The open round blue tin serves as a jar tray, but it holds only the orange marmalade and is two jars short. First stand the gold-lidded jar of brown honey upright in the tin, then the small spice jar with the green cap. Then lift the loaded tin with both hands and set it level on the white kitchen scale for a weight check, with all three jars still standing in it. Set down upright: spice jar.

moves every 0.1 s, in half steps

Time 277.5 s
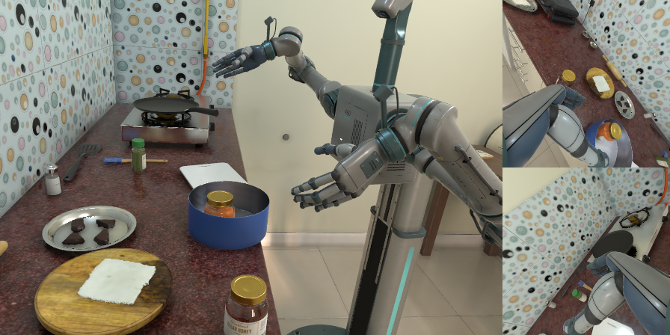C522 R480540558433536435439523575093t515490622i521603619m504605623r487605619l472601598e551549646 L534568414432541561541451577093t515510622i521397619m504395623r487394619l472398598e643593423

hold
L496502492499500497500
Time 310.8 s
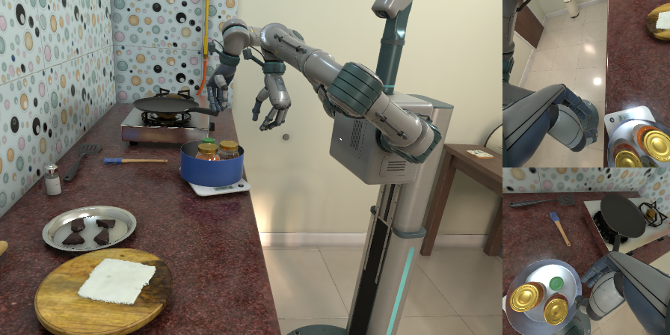C522 R477571545518590460439543567026t515527622i521568623m504568622r487568619l472570608e535526619 L511572509461590521438458566026t515473622i521432623m504432623r488431620l472430608e556534447

hold
hold
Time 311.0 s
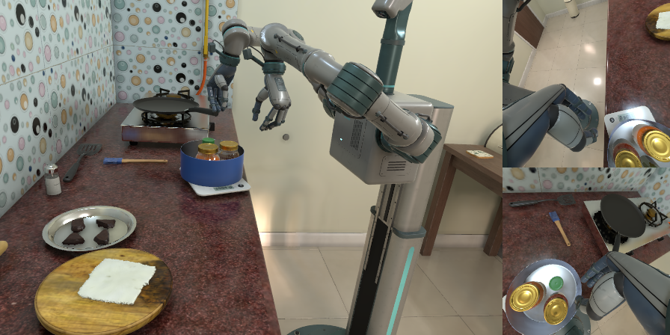C522 R478571545518590460439543567026t515527622i521568623m504568622r487568619l472570608e535526619 L511572509461590521438458566026t515473622i521432623m504432623r488431620l472430608e556534447

hold
hold
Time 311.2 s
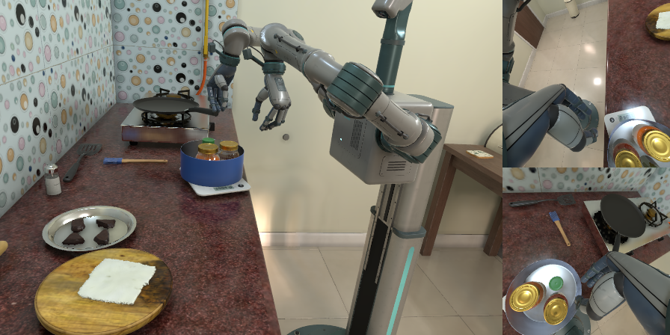C522 R478571545518590460439543567026t515527622i521568623m504568622r487568619l472570608e535526619 L511572509461590521438458566026t515473622i521432623m504432623r488431620l472430608e556534447

hold
hold
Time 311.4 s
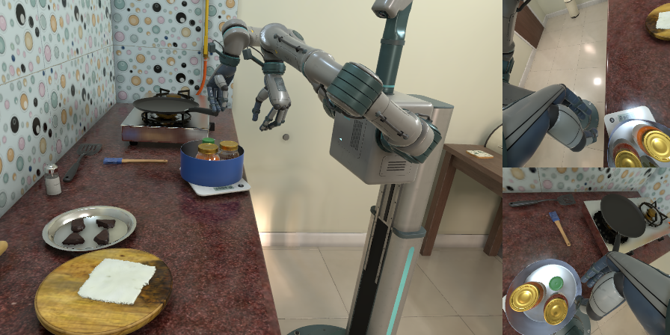C522 R478571545518590460439543567026t515527622i521568623m504568622r487568619l472570608e535526619 L511572509461590521438458566026t515473622i521432623m504432623r488431620l472430608e556534447

done
